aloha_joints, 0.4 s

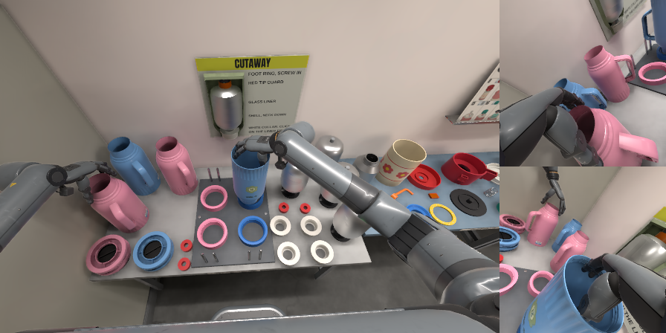R joints 30 31 -39 94 58 -51 -19, 593 -35 285, 8 16 -98, 52 84 18, 91, tips 19 -2 125, 29 105 123, 6 106 125, -17 102 123. L joints -2 60 -8 94 66 -47 -10, 530 475 268, 1 0 -100, -97 25 -1, 95, tips 17 9 123, 29 -102 125, 6 -102 124, -18 -102 121. Torso joints 803. Base. Camera 118 -5 871, 61 -3 -79, -5 -100 0
[-0.031, 1.048, -0.132, 1.641, 1.144, -0.822, -0.183, 0.99, 0.017, 0.009, 0.123, 0.029, -0.102, 0.125, 0.006, -0.102, 0.124, -0.018, -0.102, 0.121, 0.516, 0.545, -0.687, 1.635, 1.007, -0.887, -0.325, 0.95, 0.019, -0.002, 0.125, 0.029, 0.105, 0.123, 0.006, 0.106, 0.125, -0.017, 0.102, 0.123, 0.803, 0.000, 0.000, 0.000]

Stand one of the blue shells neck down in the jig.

[-0.015, 1.046, -0.139, 1.628, 1.147, -0.829, -0.186, 0.99, 0.017, 0.009, 0.124, 0.029, -0.103, 0.124, 0.006, -0.102, 0.124, -0.018, -0.102, 0.121, 0.517, 0.525, -0.708, 1.579, 1.015, -0.870, -0.351, 1.00, 0.028, -0.041, 0.107, 0.029, 0.107, 0.123, 0.006, 0.124, 0.120, -0.021, 0.138, 0.103, 0.801, 0.000, 0.000, 0.000]
